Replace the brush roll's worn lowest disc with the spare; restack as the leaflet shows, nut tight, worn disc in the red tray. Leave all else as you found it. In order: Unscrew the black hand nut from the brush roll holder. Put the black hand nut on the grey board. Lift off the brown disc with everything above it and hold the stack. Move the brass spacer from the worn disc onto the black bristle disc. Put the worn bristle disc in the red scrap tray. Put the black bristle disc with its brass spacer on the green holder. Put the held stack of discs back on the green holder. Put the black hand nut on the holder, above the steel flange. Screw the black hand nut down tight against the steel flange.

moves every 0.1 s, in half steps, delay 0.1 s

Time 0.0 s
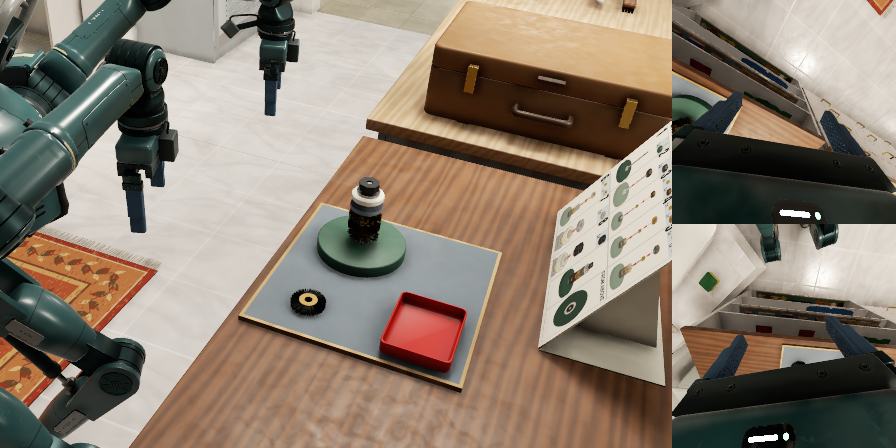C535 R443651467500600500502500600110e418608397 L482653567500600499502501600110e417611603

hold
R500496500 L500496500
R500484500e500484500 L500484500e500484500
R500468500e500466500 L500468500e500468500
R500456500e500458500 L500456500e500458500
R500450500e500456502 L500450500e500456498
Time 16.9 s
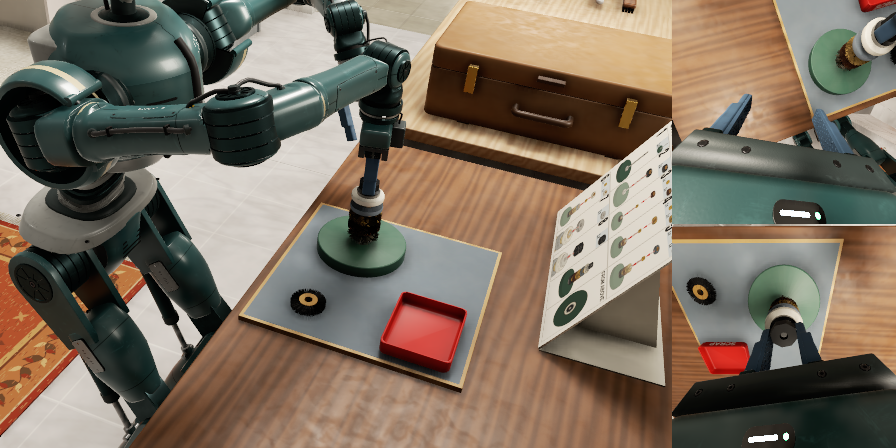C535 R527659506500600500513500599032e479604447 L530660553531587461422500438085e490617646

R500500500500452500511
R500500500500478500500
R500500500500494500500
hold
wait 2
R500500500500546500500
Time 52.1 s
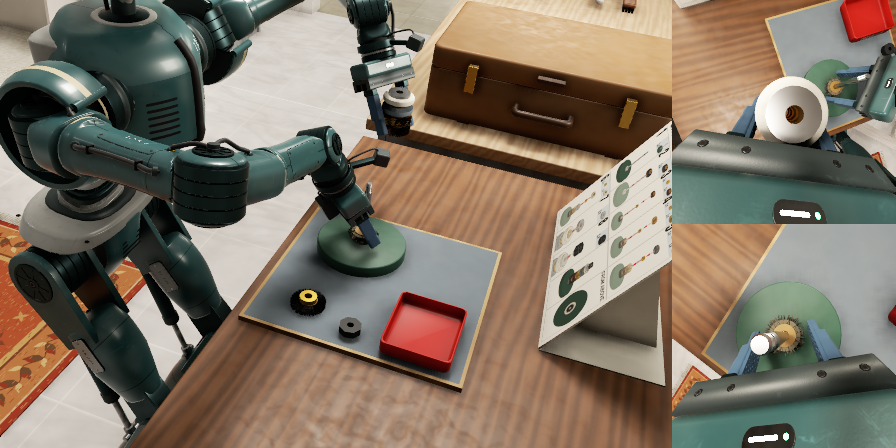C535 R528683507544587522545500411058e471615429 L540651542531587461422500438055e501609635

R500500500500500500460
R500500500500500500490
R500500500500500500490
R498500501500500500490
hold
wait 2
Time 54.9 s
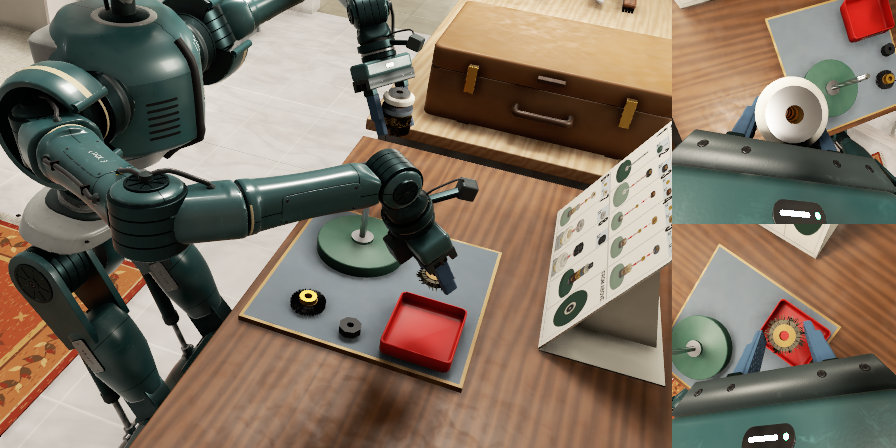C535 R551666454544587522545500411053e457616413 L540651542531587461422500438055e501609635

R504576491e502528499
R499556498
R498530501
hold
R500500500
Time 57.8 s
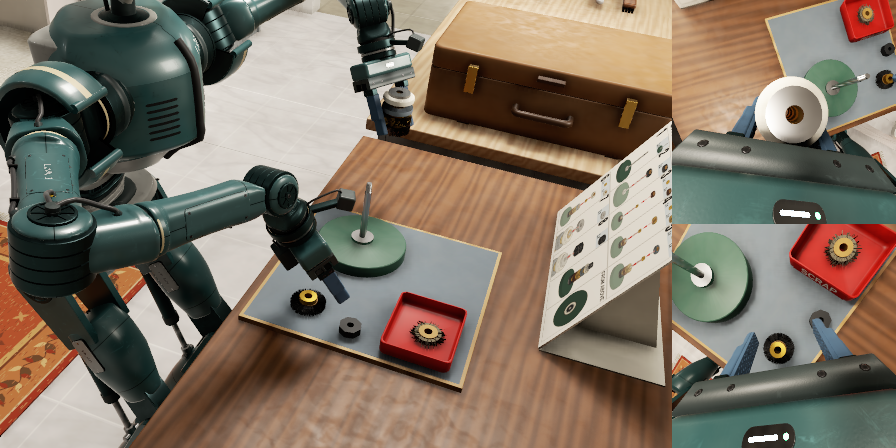C535 R511678465545587522544499410076e433620400 L540651542531587461422500438055e501609635

R481538505e495512497
R492526502e502504501
hold
hold
hold
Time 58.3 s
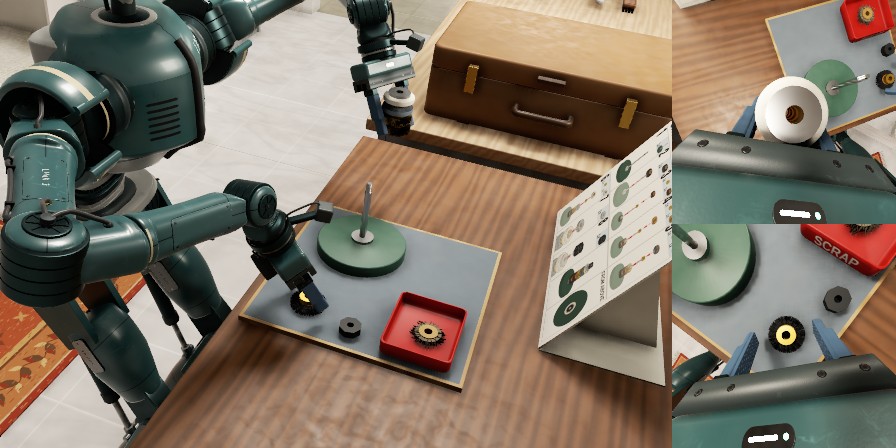C535 R505685467544587522545500410076e431622399 L540651542531587461422500438055e501609635

R500500500
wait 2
R502522499500500500494
R502540499500500500460
R500530500500500500460
R500510500500500500460
R500500500500500500460
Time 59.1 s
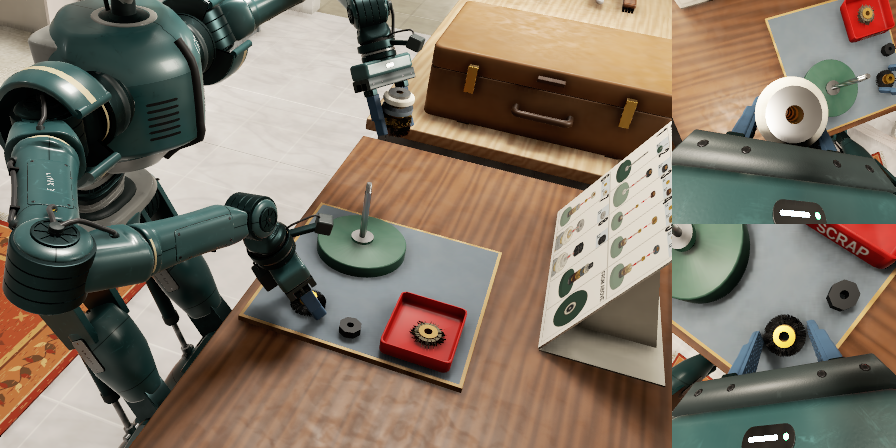C535 R505691467544587522545500410058e432625399 L540651541531587461422500438055e501609635

R500500500500500500490
R500500500500500500490
R500500500500500500490
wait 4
R500470500
R500438500
R501414502
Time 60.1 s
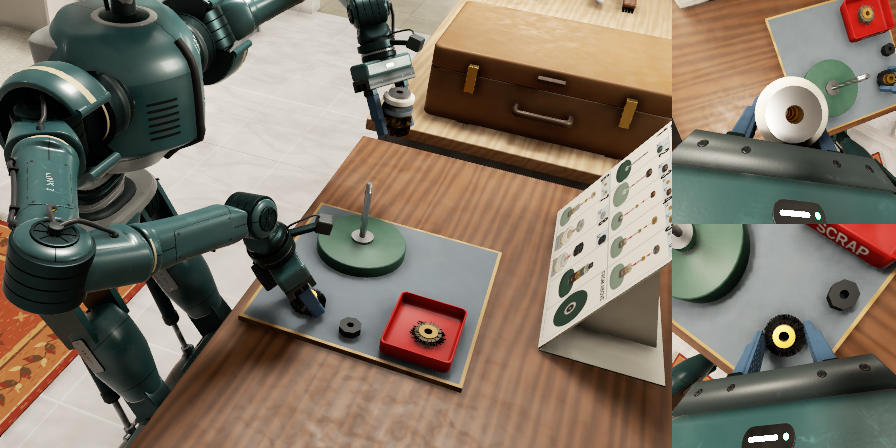C535 R505688467544587522545500410053e432624399 L540651541531587461422500438055e501609635

R501400504e489452499
R505394509e499450504
R512398522500500500500e515454510
R524412541e541456522
R535430559e561456533
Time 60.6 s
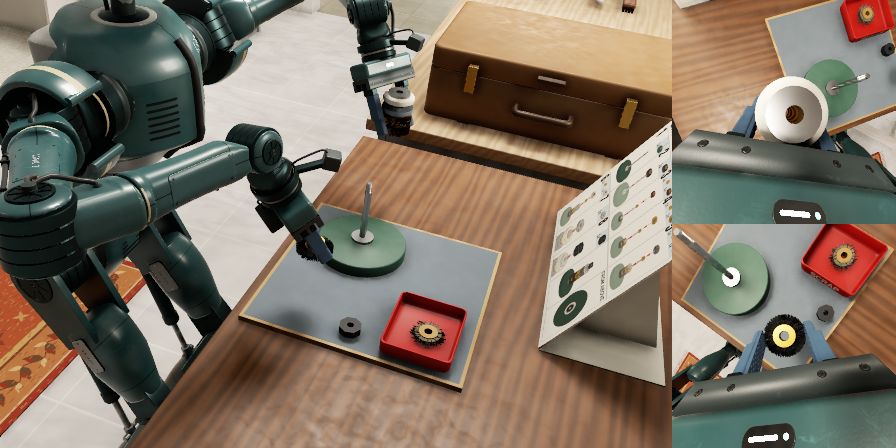C535 R507662469544587522544500410053e432612401 L540651542531587461422500438055e501609635

R543454571e574462544
R545474579e578468551
R548488582e578476557
R548496584e573480561
R546500583
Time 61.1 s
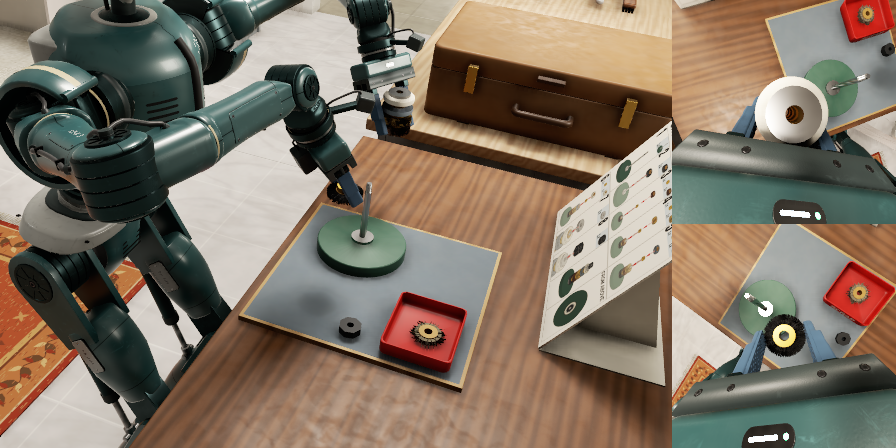C535 R518650489544587522545500410053e452602414 L540651542531587461422500438055e501609635

R544502575
R531514552
R519524530
R508518512
hold
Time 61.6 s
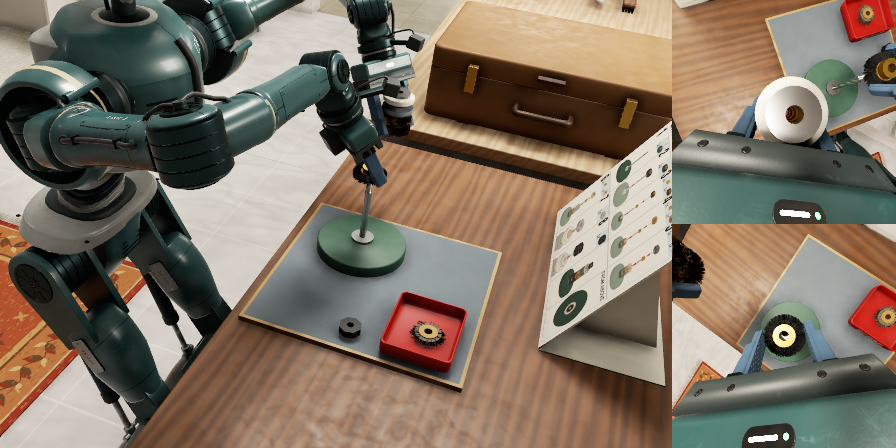C535 R528653506544587522544500410053e467601428 L540651542531587461422500438055e501609635

hold
R499500498
hold
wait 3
R500504500
R500514500
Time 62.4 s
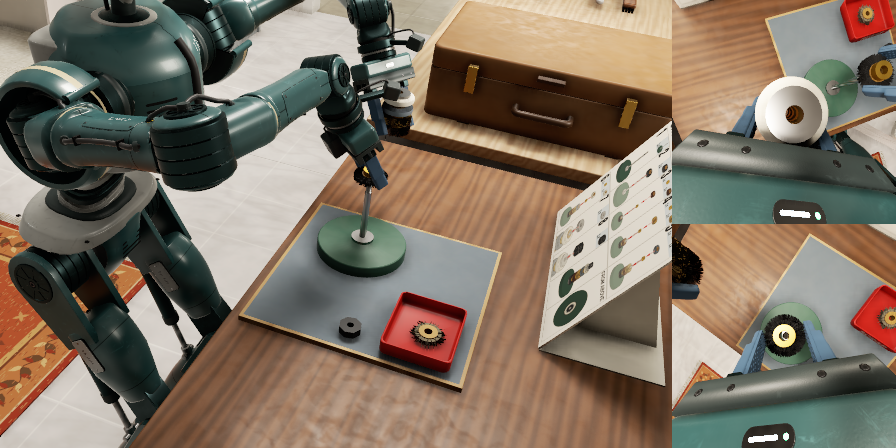C535 R528654507544587522545500410053e467602428 L540651542531587461422500438055e501609635

R498524501
R498526501
R500530500
R500542500
R500554500
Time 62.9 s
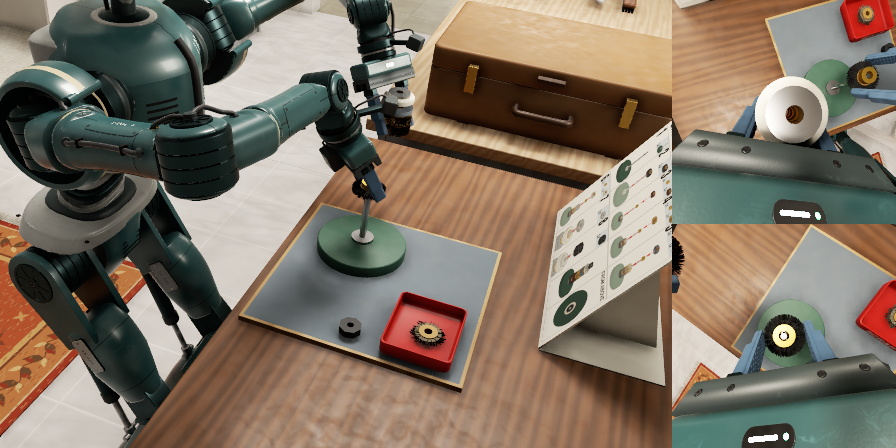C535 R528661507544587522545500410053e468605428 L540651542531587461422500438055e501609635

R500568500
R498576501e508530500
R498566501
R498550501
R499534498
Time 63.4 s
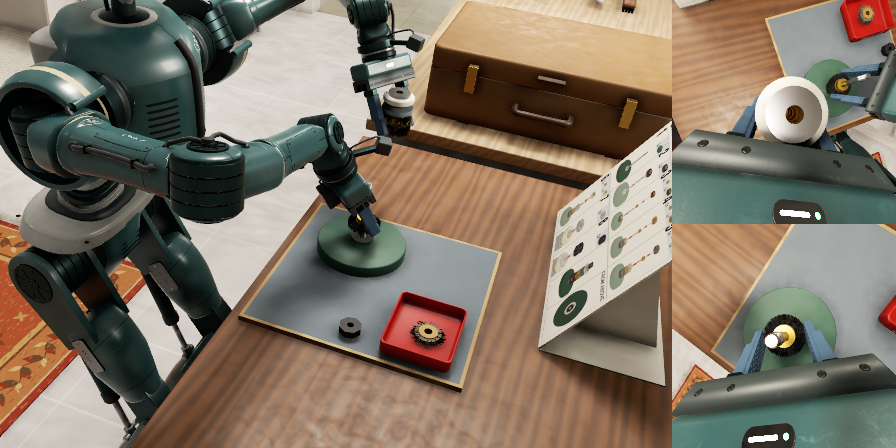C535 R528678507544587522545500411053e470613428 L540651542531587461422500438055e501609635

R499520498
R500508500
hold
R500500500
hold
R500500500500500500517
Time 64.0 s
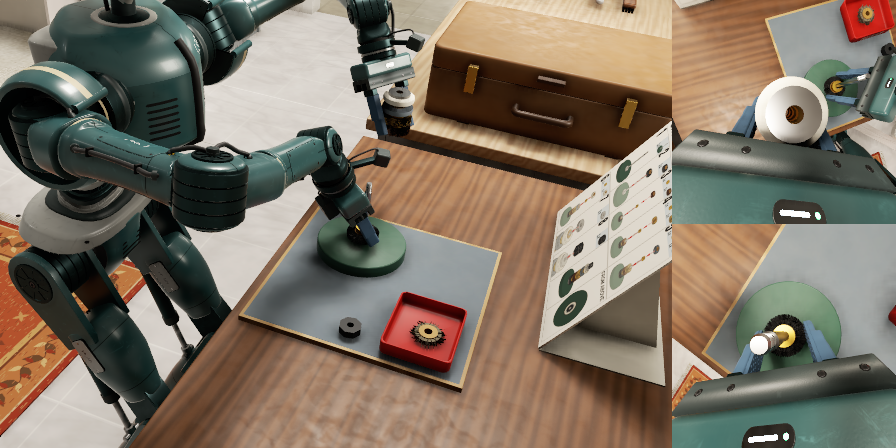C535 R528683507544587522545500411053e471616428 L540651542531587461422500438055e501609635

hold
hold
hold
R498496499
R486474494
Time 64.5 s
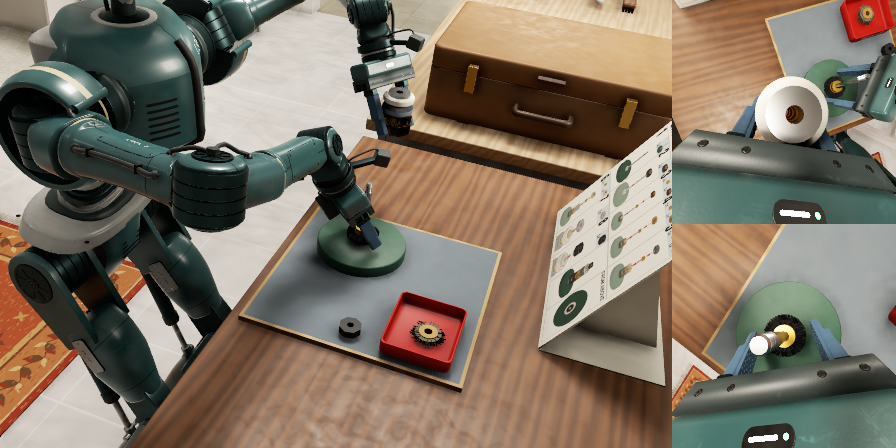C535 R527683507544587522545500411070e471616428 L540651542531587461422500438055e501609635

R475452484498498501500 L499498496
R470446459490488503500 L491498475
R473454433481474507494 L483498453
R484478411475460513500 L478498434
R493504398469448517493 L475498426e535466440
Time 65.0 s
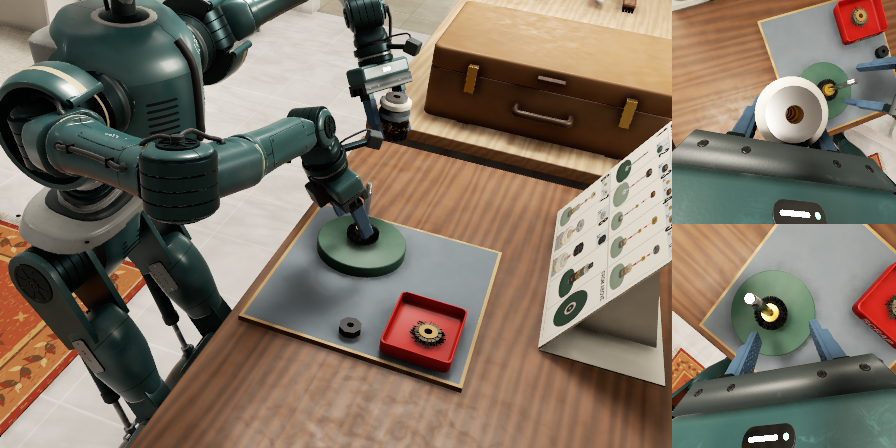C535 R521672495538590519557493418065e464609421 L537651534531587462422500438055e504607631

R499516390468444519500 L475498424e534466435
R499514390470444521497 L475498424e532470429
R499514392473442524500 L473500424e529474426
R498516397478442525500 L473500426e523478427
R498522411483448521500 L479504437e518486437
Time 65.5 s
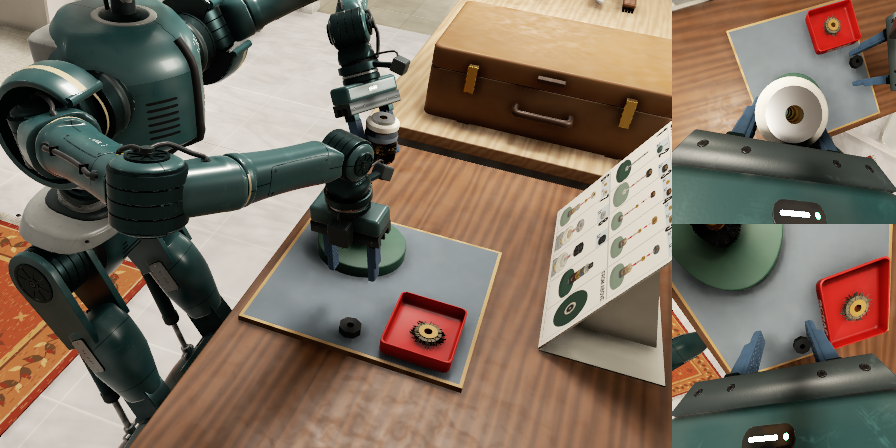C535 R521676465512599506592491461058e456609414 L530651513531587462422500438055e513599611

R497528430486458518500 L484508450e513492451
R499536459491476511500 L490518472e510500470
R501540481497492503497 L495524489
R500526494 L499516496
R501508498 L500504500
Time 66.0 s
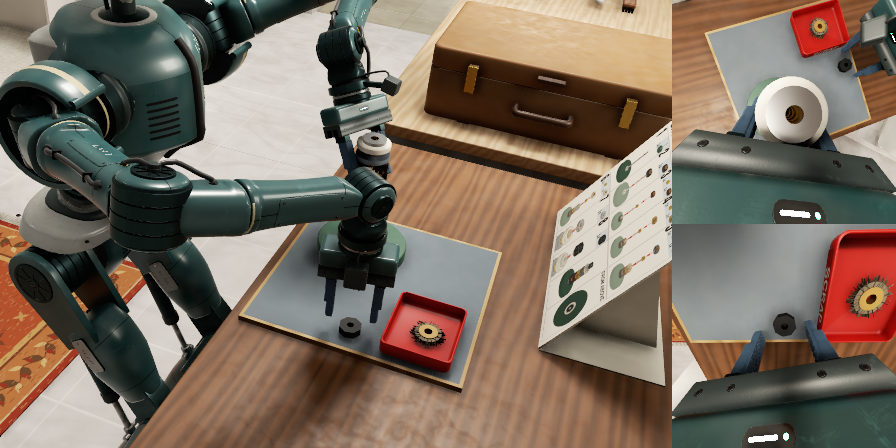C535 R521685452500600500599500486055e457614414 L527656504531587461422500438055e517597599

hold
hold
hold
R500504500 L500500500
R500506500 L500502500
R498508501 L500514500
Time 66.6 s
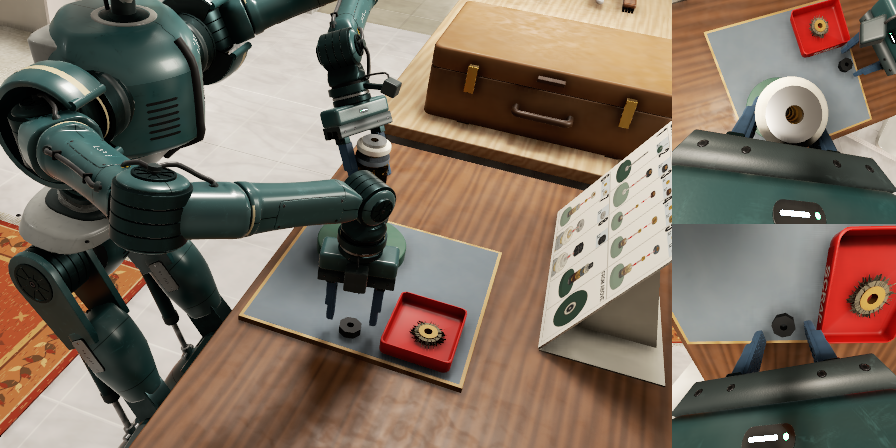C535 R521685452500600500599500486055e457614414 L527656504531587461422500438055e517598599

R498508501 L500528500
R500508500 L500532500
R500508500500500500497 L500532500
R500506500 L500532500
R500506500 L500532500
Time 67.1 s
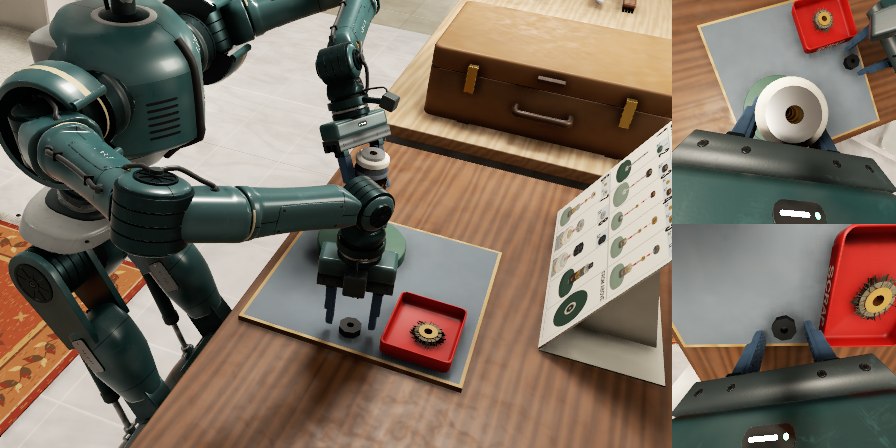C535 R521687452500600500599500486052e457616414 L527663504531587461422500438055e519601598

R500506500 L500530500
R500508500 L500532500
R500508500 L498532501
R500508500500500500497 L498532501e503508497
R500506500 L500530500498500499500
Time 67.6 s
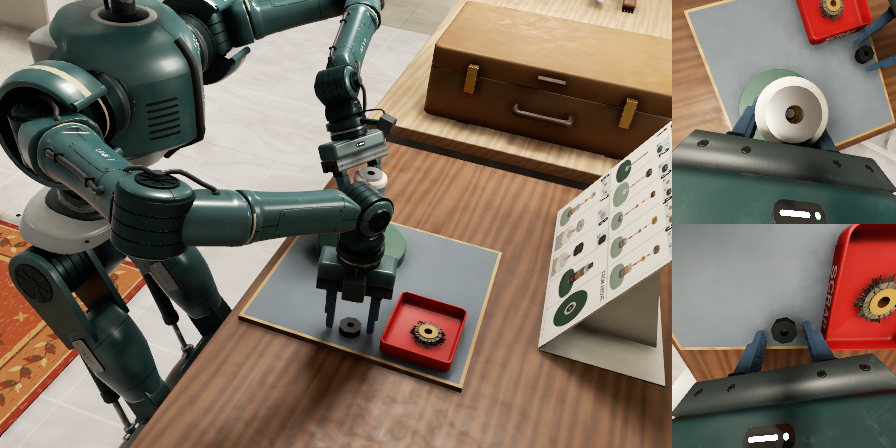C535 R521689452500600500599500486052e457616414 L527672504531587462422500438055e521606597

R500506500 L500530500
R500506500 L500524500500500500500
R500508500 L500516500
L498508501
hold
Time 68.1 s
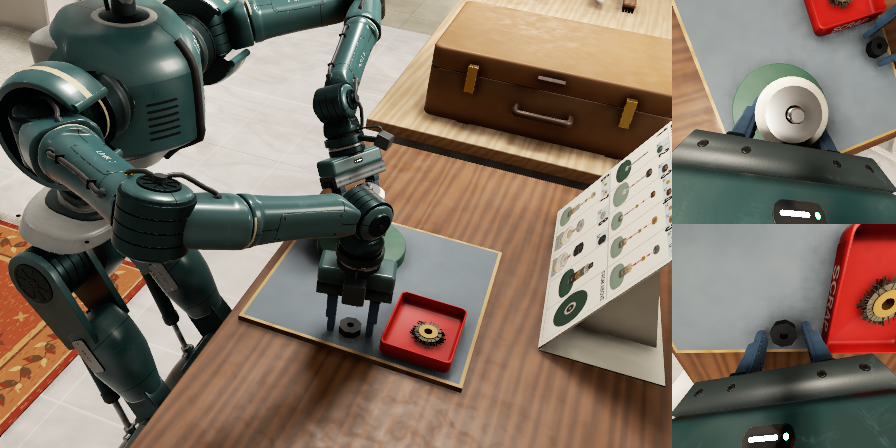C535 R521691452500600500599500486049e458618414 L527680504531587461422500438055e522609596

hold
hold
R500500500500500500460 L500500500500500500519
R500500500500500500460
R500500500500500500460
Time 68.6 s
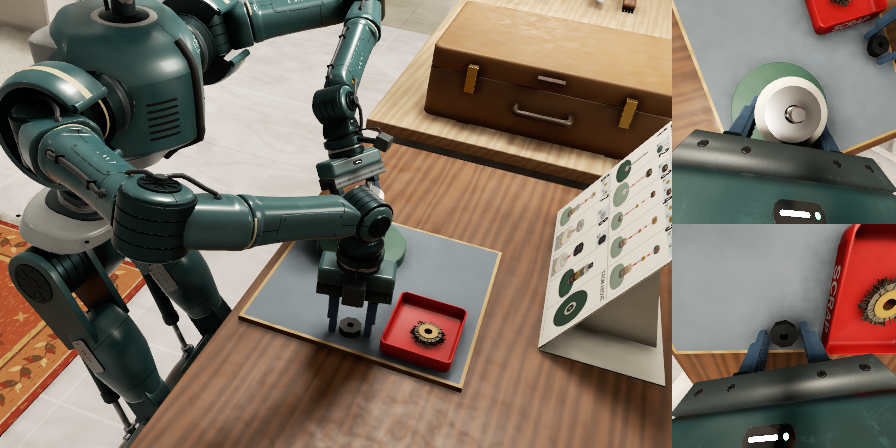C535 R521691452500600500599500486039e458618414 L527680504531587461422500438064e522609596

R498500501500500500466
hold
R500500500
R502486499500494500500 L492490510
R500460500500486500500 L479472529
